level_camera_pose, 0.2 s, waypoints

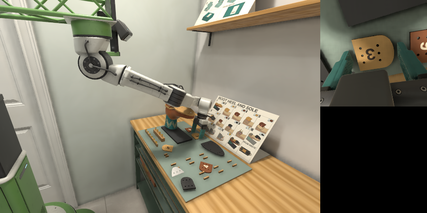R 271 534 902, -17 98 -6, -35 0 94, 82. Base. Camera 1365, 1 35 94, 100 -2 0
R568633476483598494465500594082 B500500500

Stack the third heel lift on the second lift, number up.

R568635476484598494465500594082
